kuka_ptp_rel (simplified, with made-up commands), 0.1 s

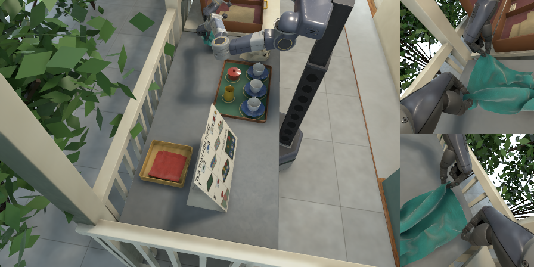R joints 38 76 -91 60 100 -49 -41, 634 -176 139, 6 -2 -100, 59 81 2, 0, tips 15 39 125, 16 52 126, 6 44 67, -10 41 60, -21 40 54. L joints 18 75 -94 74 57 -49 39, 590 -22 138, -2 -7 -100, -89 46 -1, 0, tips 15 -40 124, 16 -54 125, 7 -45 63, -10 -43 56, -22 -42 51. Torso joints 632. Base. Camera -26 1399 1270, 24 -52 -82, -91 -42 0

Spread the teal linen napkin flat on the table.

R: PTP_REL {A1 1.07, A2 1.67, A3 -0.97, A4 2.83, A5 0.22, A6 1.32, A7 3.48}
L: PTP_REL {A1 1.22, A2 1.87, A3 -0.33, A4 1.53, A5 1.20, A6 0.06, A7 -0.62}
L: GRIP(0.1)
